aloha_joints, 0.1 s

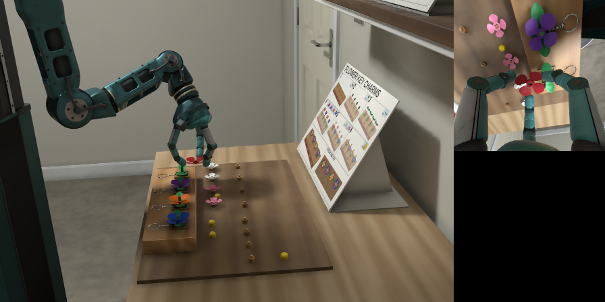R joints -46 -1 110 -39 -95 -112, 342 172 95, 1 0 -100, -86 50 0, 52, tips 0 -35 152, 29 17 152, -29 17 152. Torso joints 784. Base. Camera 707 -1031 592, -21 91 -36, 98 21 -5
[-0.801, -0.020, 1.913, -0.680, -1.661, -1.957, 0.35, 0.000, -0.035, 0.152, 0.029, 0.017, 0.152, -0.029, 0.017, 0.152, 0.784, 0.000, 0.000, 0.000]

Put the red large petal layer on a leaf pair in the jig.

[-0.888, -0.070, 1.952, -0.693, -1.713, -1.889, 0.33, 0.000, -0.034, 0.152, 0.028, 0.016, 0.153, -0.028, 0.016, 0.153, 0.784, 0.000, 0.000, 0.000]
